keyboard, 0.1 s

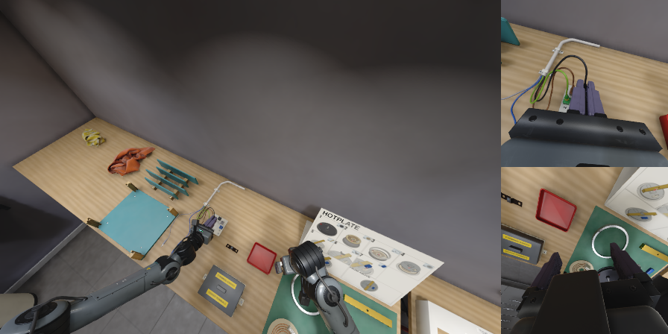R 149 706 64, 0 100 0, 99 0 14, 94. L -185 829 276, 33 51 79, 92 0 -39, 7. Base. Camera 918, 0 81 59, 100 0 0

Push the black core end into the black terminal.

L> d3 f3 w4 i4 l1 x7
